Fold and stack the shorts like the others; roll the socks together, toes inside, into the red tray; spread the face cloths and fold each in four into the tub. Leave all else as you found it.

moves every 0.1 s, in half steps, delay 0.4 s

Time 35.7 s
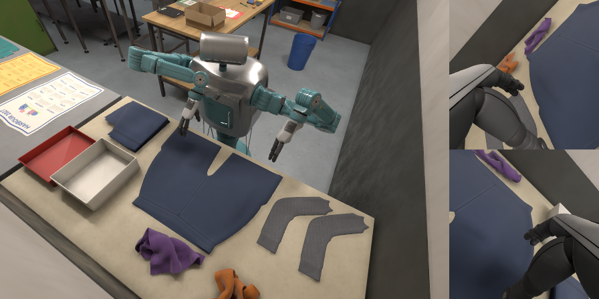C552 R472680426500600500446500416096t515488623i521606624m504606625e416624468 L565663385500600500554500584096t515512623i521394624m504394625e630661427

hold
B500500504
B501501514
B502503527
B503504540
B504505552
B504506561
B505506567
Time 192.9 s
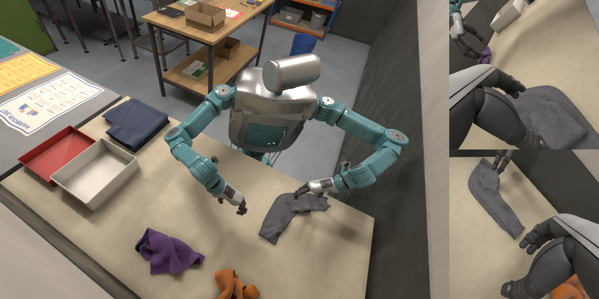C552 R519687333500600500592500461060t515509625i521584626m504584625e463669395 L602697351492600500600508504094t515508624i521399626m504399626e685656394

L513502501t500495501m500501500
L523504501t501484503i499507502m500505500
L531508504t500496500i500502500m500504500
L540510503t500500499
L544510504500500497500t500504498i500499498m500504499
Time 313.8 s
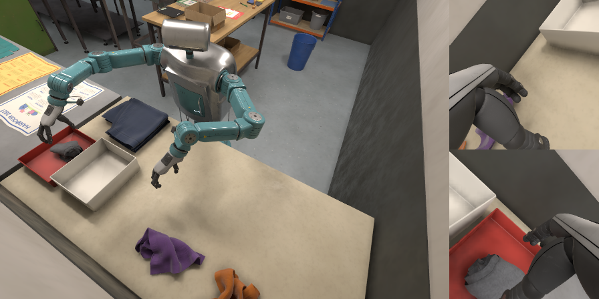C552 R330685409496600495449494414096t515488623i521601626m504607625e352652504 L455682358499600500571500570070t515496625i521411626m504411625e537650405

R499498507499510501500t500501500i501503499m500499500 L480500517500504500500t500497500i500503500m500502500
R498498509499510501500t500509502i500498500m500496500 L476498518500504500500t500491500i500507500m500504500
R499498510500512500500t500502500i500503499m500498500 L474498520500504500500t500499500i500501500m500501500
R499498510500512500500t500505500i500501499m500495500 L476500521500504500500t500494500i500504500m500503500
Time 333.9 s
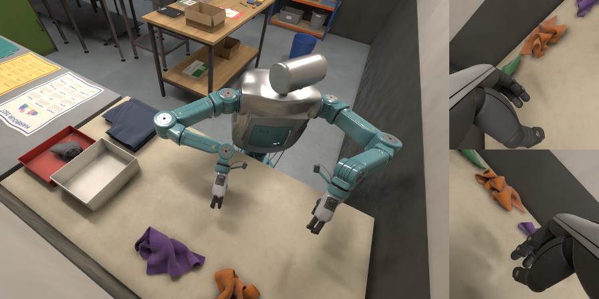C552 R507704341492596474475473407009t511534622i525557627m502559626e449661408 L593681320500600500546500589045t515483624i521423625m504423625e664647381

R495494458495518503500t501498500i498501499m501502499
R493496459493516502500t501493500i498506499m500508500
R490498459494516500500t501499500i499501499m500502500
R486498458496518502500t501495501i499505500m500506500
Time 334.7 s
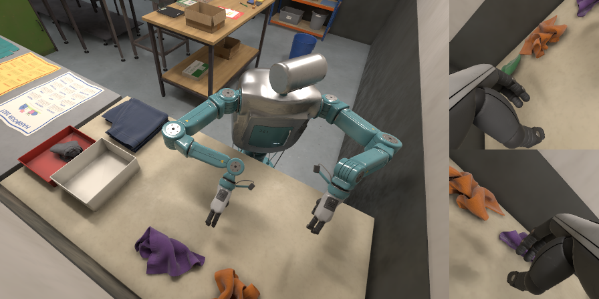C552 R505702323482593469453464419028t514525624i522568626m504569626e460661394 L592681320500600500546500589045t515483624i521423625m504423625e664647381

R480504456495512503500
R482504460495512503500
R482504463497512503500
R482504463497510503500
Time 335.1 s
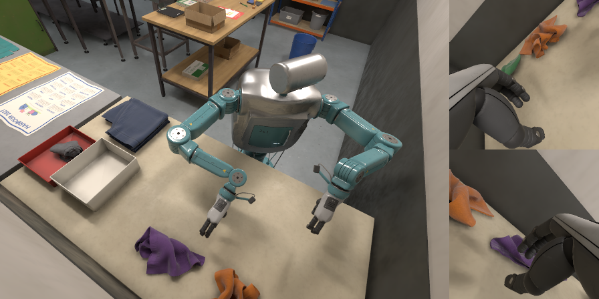C552 R500702312475592469444460427040t515519625i521574626m504575626e467661388 L593681320500600500546500589045t515483624i521423625m504423625e664647380

R484504464497510503500
R484504467497510503500
R483506468496510502500
R484506470496510502500
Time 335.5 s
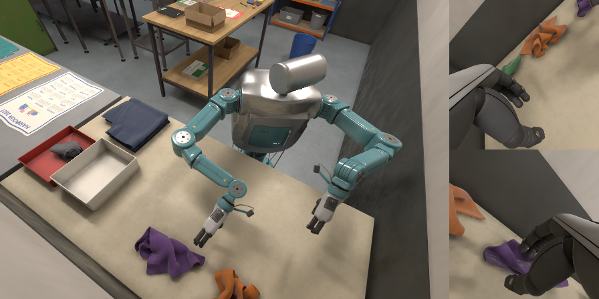C552 R496703305470590469439457433040t515519625i521574626m504575626e470662386 L593681320500600500546500589045t515483624i521423625m504423625e664647380

R486506471496510504500
R488506471496512504500
R489508474496512504500
R489510479496514504500
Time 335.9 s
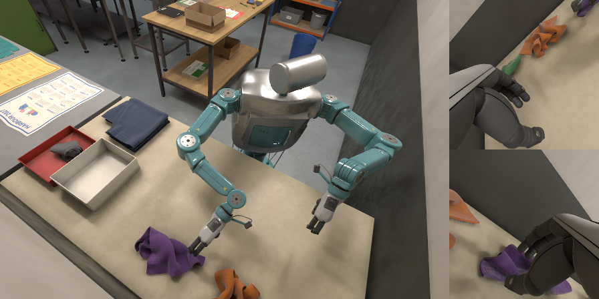C552 R492704298467589470435455439040t515519625i521574626m504575626e475664383 L593681320500600500546500589045t515483624i521423625m504423625e664647381

R491512484496514504500
R494516489e524502492
R495518493
R496516496499500499500
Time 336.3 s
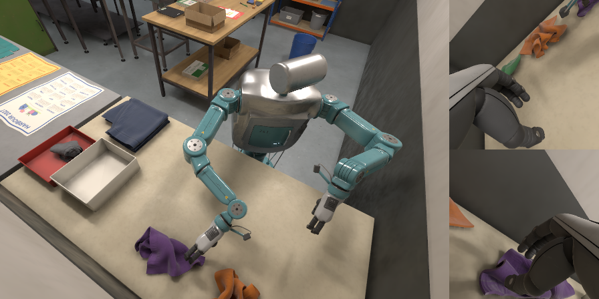C552 R490705292461587471431452446040t515519625i521574626m504575626e482665379 L593681320500600500546500589045t515483624i521423625m504423625e664647381

R497518497
R499512499
R500508500
hold
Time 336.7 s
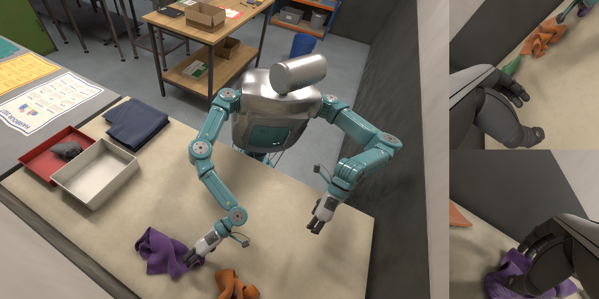C552 R488709290459587471429450450040t515519625i521574626m504575626e487667378 L593681320500600500546500589045t515483624i521423625m504423625e664647381

hold
hold
hold
R500502500
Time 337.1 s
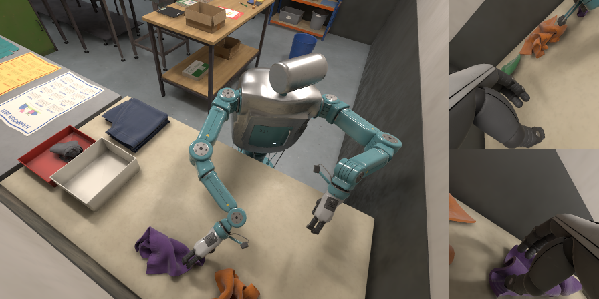C552 R488711290459587471429450450040t515519625i521574626m504575626e487668378 L593681320500600500546500589045t515483624i521423625m504423625e664647381

R500504500
R500506500
R500506500
R500506500
R501506501
R503506503
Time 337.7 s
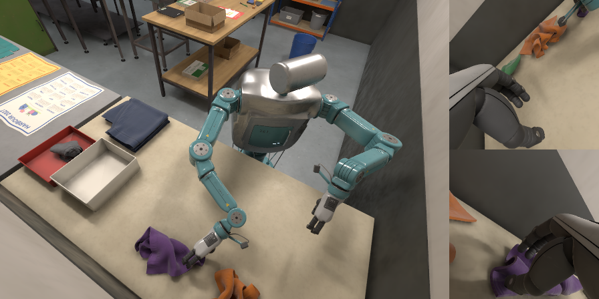C552 R488711290459587471429450450040t515519625i521574626m504575626e487668378 L593681320500600500546500589045t515483624i521423625m504423625e664647381

R503504505
R506504511501500499500t500497500
R511504515503500497500
R514504518t500495501
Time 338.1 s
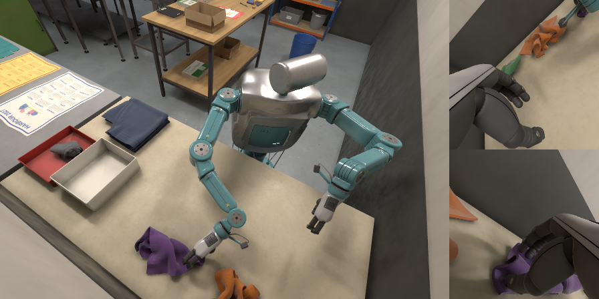C552 R488712290459587471429450450038t515521624i521574626m504575626e488669378 L593681320500600500546500589045t515483624i521423625m504423625e664647381

R514504518501500499500t500495501
R514504520503500497500t500494501
R514506520
R514506520504500498500t499493501
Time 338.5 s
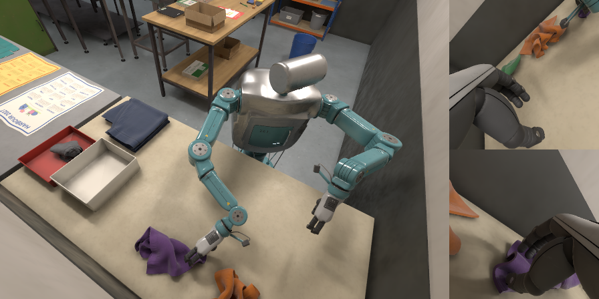C552 R490712292460587472429451450037t515522624i521574626m504575626e486669378 L593681320500600500546500589045t515483624i521423625m504423625e664647381

R514504520t499493500
R513506522503500497500t499492500
R511506521504500496500t499492500
R511504521505498494500
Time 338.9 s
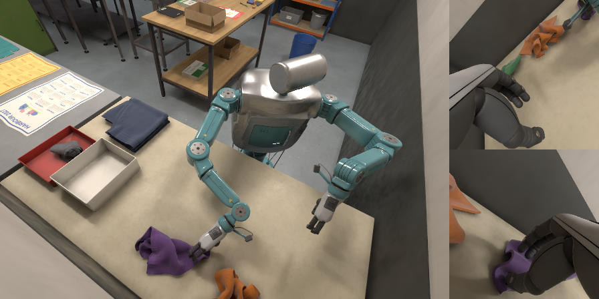C552 R493713296462588473428453449038t516522624i521574626m504575626e485669379 L593681320500600500546500589045t515483624i521423625m504423625e664647381

R511504521507498493500t499492501
R511504521507498493500
R512504519507498493500
R512506519507498493500
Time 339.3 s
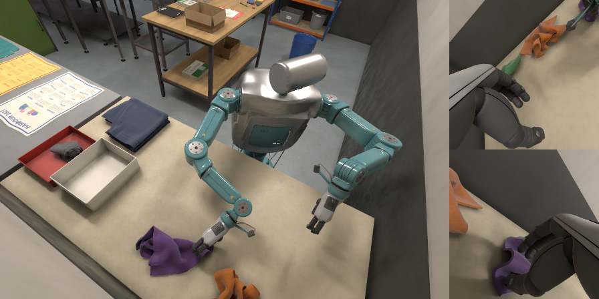C552 R496713300464590474427456448040t515520624i521574626m504575626e483669380 L593681320500600500546500589045t515483624i521423625m504423625e664647381

R511506521507500493500
R513504522507500493500t499496501
R511504521507498493500
R511504521505498494500t500498500
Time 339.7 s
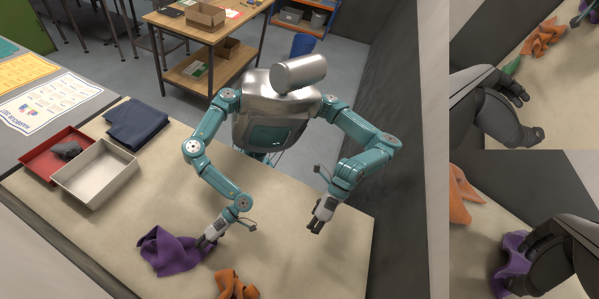C552 R498713304470593478425462445042t515517624i521574626m504575626e480669381 L593681320500600500546500589045t515483624i521423625m504423625e664647381

R508504521505498494500
R508504518505500494500t500499500
R506502514504500496500t500499500
R506502508
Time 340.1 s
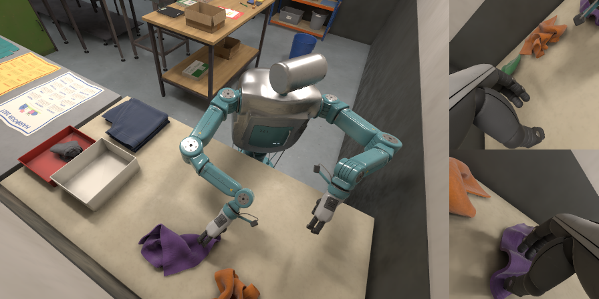C552 R501713309475595481424469443043t515517625i521574626m504575626e478669382 L593681320500600500546500589045t515483624i521423625m504423625e664647381

R503502505501500499500t500499500
hold
Rt500499500
Rt500500499
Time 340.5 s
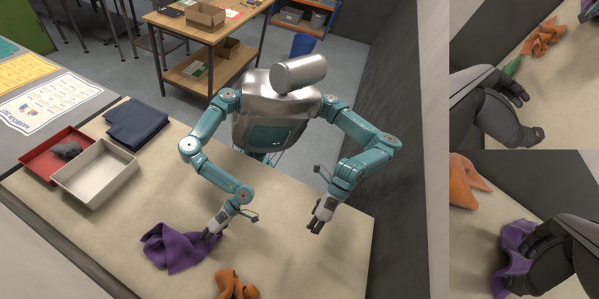C552 R503713312479596484423473442042t515517625i521574626m504575626e477669383 L593681320500600500546500589045t515483624i521423625m504423625e664647381

hold
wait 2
Rt499500501
R500502500503500497500t500500501i500498500m500499500
R499506499508504491500t500508500i500494499m501496499
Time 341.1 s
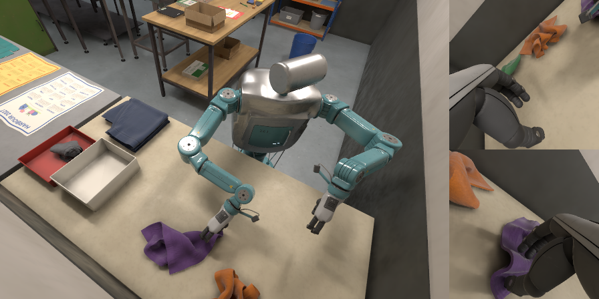C552 R503713313480597484423474442041t515518624i521574626m504575626e477669383 L593681320500600500546500589045t515483624i521423625m504423625e664647381

R497510500511506488500t501515497i500489498m501493498
R499512499512504487500t501520496i500487497m500492498
R499510499510500485500i500489497m500493498
R499506499510500485500t500505499i500495499m500495499
R500506500510500485500t500498501i500500501m500496501
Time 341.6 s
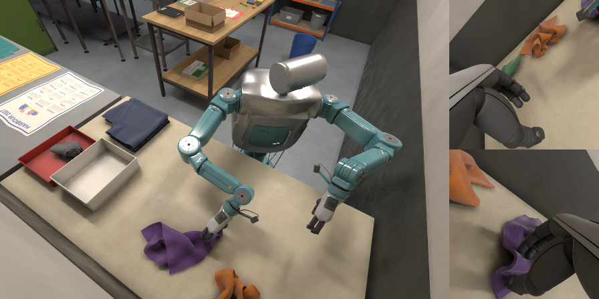C552 R503714313483598488421480442035t515522624i521571625m504573625e477669383 L593681320500600500546500589045t515483624i521423625m504423625e664647381

R500508500509500487500t499495502i500502502m500498502
R500508500506500490500t499495502
Rm500499501
Rm500498501
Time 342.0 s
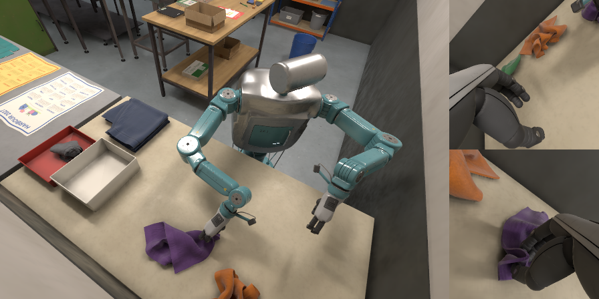C552 R503715313493600496419492442012t516536621i521560623m504566623e476669383 L592681320500600500546500589045t515483624i521423625m504423625e664647381

Rt500498501
R501508501i500501500m500499501
Rt500497500i500504500m500502501
Rt500495500i500507501m500505501
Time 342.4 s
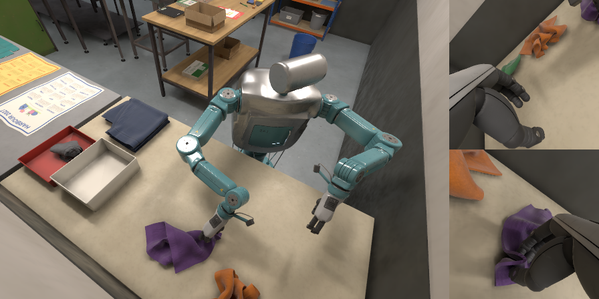C552 R503715313499600499419499442017t515531624i521562624m504564624e476669383 L593681320500600500546500589045t515483624i521423625m504423625e664647381

Rt500495500i500507501m500506501
Ri500506501m500506502
R500506500i500505501m500506502
R500506500t500503500i500499500m500502502
R501508501t500509499i500495499m500500501
R503508503t501515497i500491498m500498500
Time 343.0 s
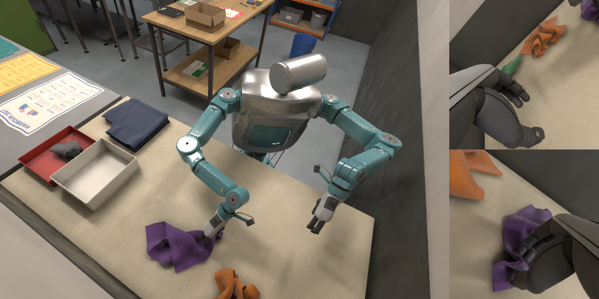C552 R503715313499600499419499442026t515526624i521567625m504566623e476669383 L593681320500600500546500589045t515483624i521423625m504423625e664647381

R504508504t502518495i500488497m500496499
R504508504t501515495m500495499
R504506504i500493498m500495500
R504506504
R504506504t501508497i499493498m500496500
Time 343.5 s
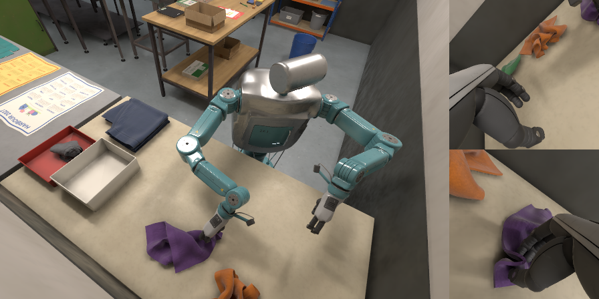C552 R503715313499600499419499442018t515532623i521564624m504566624e476669383 L593681320500600500546500589045t515483624i521423625m504423625e664647381

R504506504t501509497
R506506505i499492498m500496500
Rt501510497m500496500
R506508502
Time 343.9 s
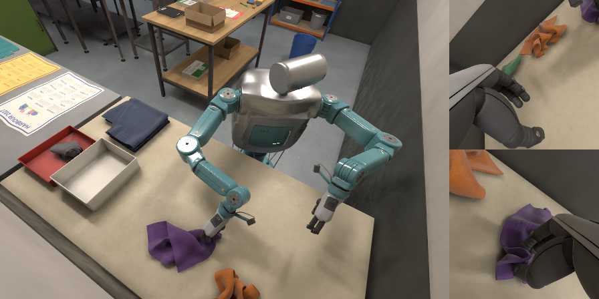C552 R504715314499600499418499442006t516540621i521559623m504563623e476669383 L593681320500600500546500589045t515483624i521423625m504423625e664647381

R506508502i500492497m500495499
R504506504t501511496i500491497
R504506504
Rm501495499
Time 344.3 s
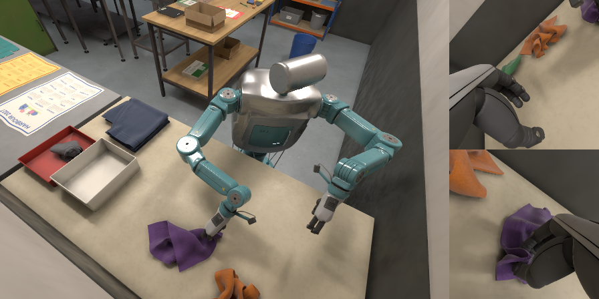C552 R505715314499600499419499442006t516540622i521559624m504562624e476669383 L593681320500600500546500589045t515483624i521423625m504423625e664647381

hold
R501508501
Rt501512496
hold
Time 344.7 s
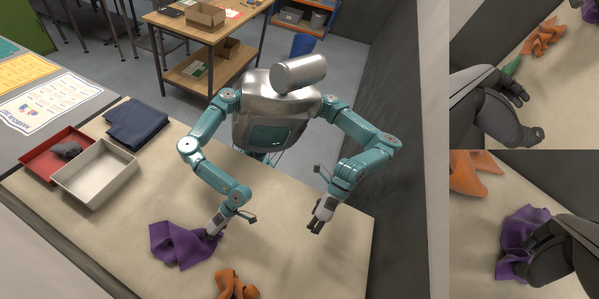C552 R506715315499600499419499442005t516540622i521559624m504561624e476669383 L593681320500600500546500589045t515483624i521423625m504423625e664647381

Rm500495499
Ri499490497
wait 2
R501504501
R503502503499500501500t502513495
R504498504497500503500m500494498
R505494507496498504500i500490496
R506490508496498504500
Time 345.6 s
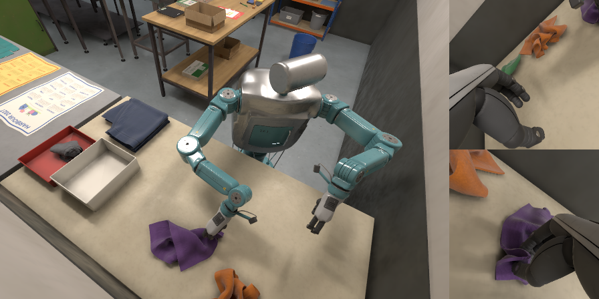C552 R506715315499600500419499442005t515540622i520558625m504561624e476669383 L593681320500600500546500589045t515483624i521423625m504423625e664647381

R505486510496496504500
R506484511495492506500
R506484511496490507500
R505486512496490507500
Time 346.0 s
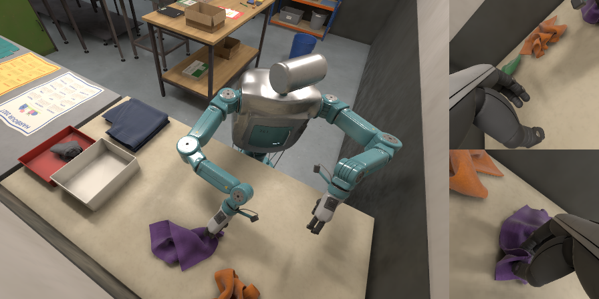C552 R507713316496600497419495441004t516540622i521558625m504560624e476669383 L593681320500600500546500589045t515483624i521423625m504423625e664647381

R505486512496492504500
R505488512497492503500
R505490510497494503500t501513495
R505494507497496503500
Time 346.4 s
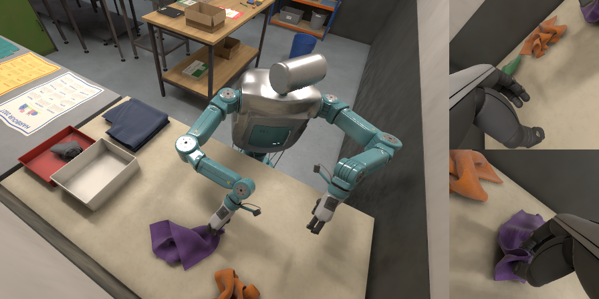C552 R508710318492599494423490437004t516540622i521558625m504560624e474668384 L593681320500600500546500589045t515483624i521423625m504423625e664647381

R503496505
hold
hold
hold
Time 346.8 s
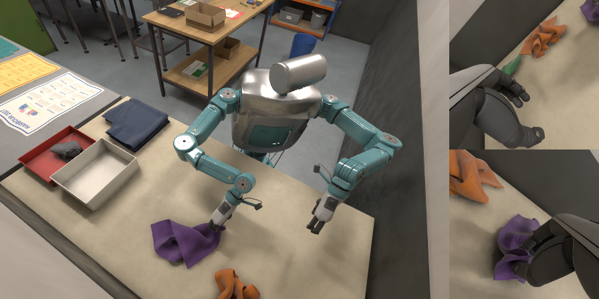C552 R509708320490599491427486433004t516540622i521558625m504560624e473668385 L593681320500600500546500589045t515483624i521423625m504423625e664647381

hold
R502500504500496500500
R503500511500490500500
R507500522503484500500
R509500532504478498500
R510500541504472498500
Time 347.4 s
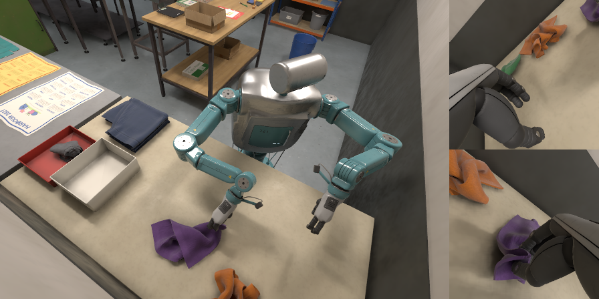C552 R509708321490599491427486433004t516540622i521558625m504560624e473668385 L593681320500600500546500589045t515483624i521423625m504423625e664647381

R507500546503468497500
R506500548503466497500e454488537
R504500547504466498500e456488538
R500500545505466497500
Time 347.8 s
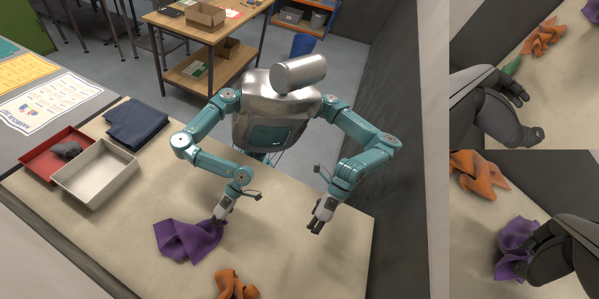C552 R510708326492599491436488424004t516540622i521558625m504560624e469668387 L593681320500600500546500589045t515483624i521423625m504423625e664647381

R498500544505466497500
R497500543504466498500
R495500539504466498500
R491500537506466500500
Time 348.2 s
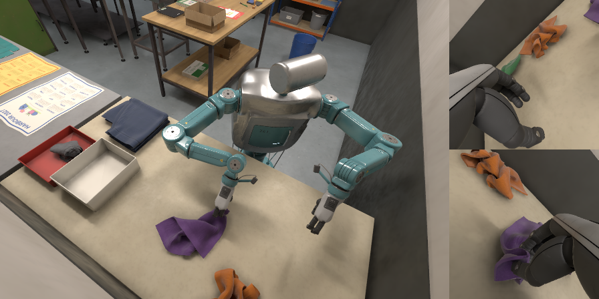C552 R512708337496600492460491409004t517540622i521558625m504560624e458666397 L593681320500600500546500589045t515483624i521423625m504423625e664647381

R488500538506466500500
R488500538504466501500
R485500538503466500500
R482500538504466498500
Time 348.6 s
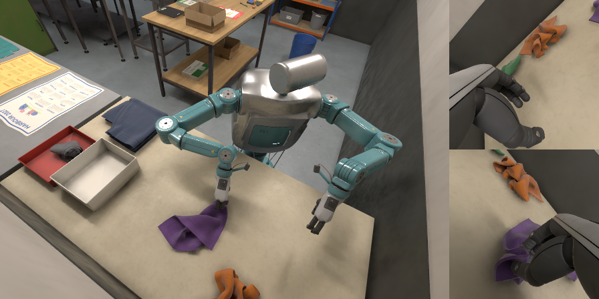C552 R511708345498600494481494402003t517540622i521558624m504559624e452665405 L593681320500600500546500589045t515483624i521423625m504423625e664647381

R480500538506466500500
R481500534506470500500
R482500529503474500500
R486500519503482500500
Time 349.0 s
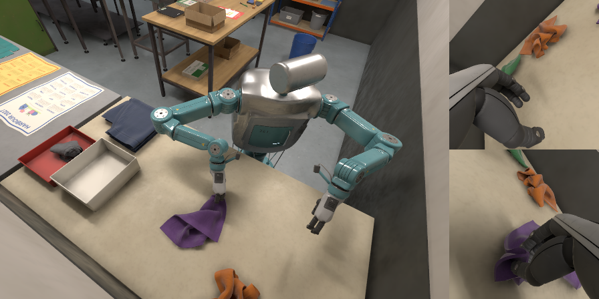C552 R508708354499600497509497400003t518540622i521558624m504559624e443662420 L593681320500600500546500589045t515483624i521423625m504423625e664647381

R491500513503488500500
R496500504
R499500501
hold
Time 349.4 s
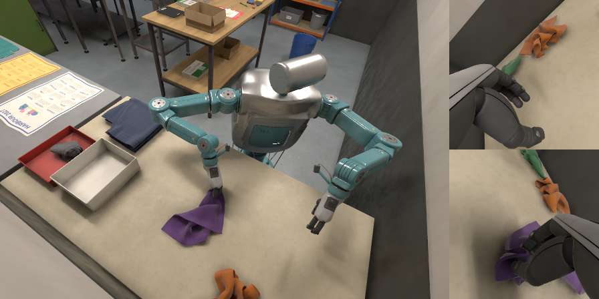C552 R504707360500600499527499404003t518540622i521558624m504559624e440660428 L593681320500600500546500589045t515483624i521423625m504423625e664647381

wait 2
B500500496
B499502483
B497504466
B496506451
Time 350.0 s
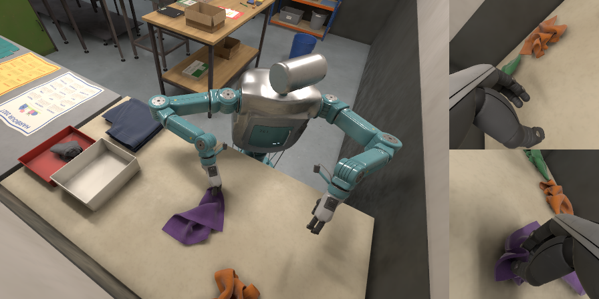C552 R503707361500600500530500405003t518540622i521558624m504559624e439659431 L593681320500600500546500589045t515483624i521423625m504423625e664647381

B496508441
B496508437
B496508438
B496507444
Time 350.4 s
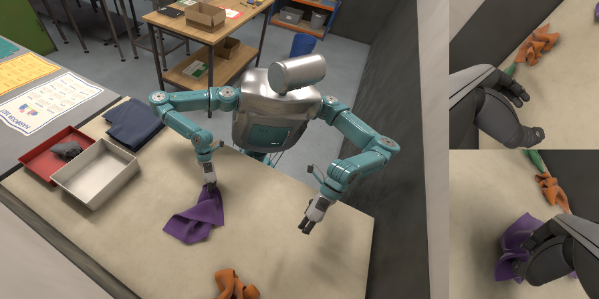C552 R494707369500600500521500402003t518540622i521558624m504559624e437659445 L579681320500600500554500584045t515483624i521423625m504423625e656647374

B497506455
B498504471
B500501488
hold
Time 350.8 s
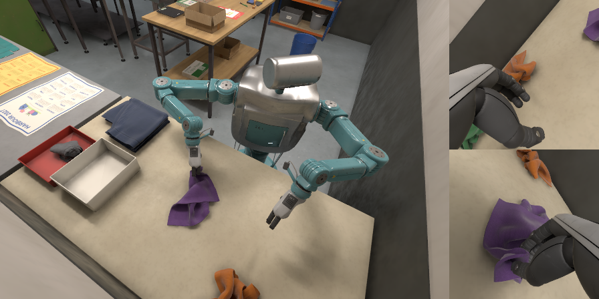C552 R479707388500600500503500400003t517540622i521558624m504559624e437659472 L553681323500600500569500573045t515483624i521423625m504423625e638647362

hold
hold
hold
hold
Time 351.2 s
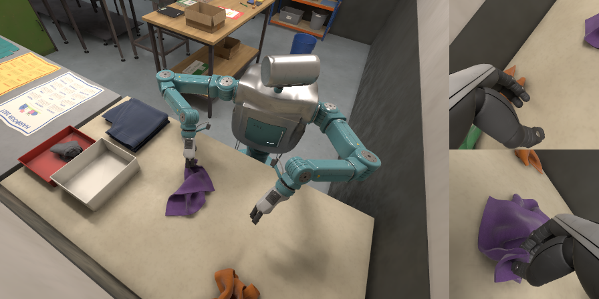C552 R475707393500600500497500400003t517540622i521558624m504559624e438659480 L545681325500600500572500569045t515483624i521423625m504423625e633647359

hold
R505500497 B500499499
R509500492500498500500 B500498496
R515500489500496500500 B501497492
R520500483500496500500 B501496489
R527500479500494500500 B501495487
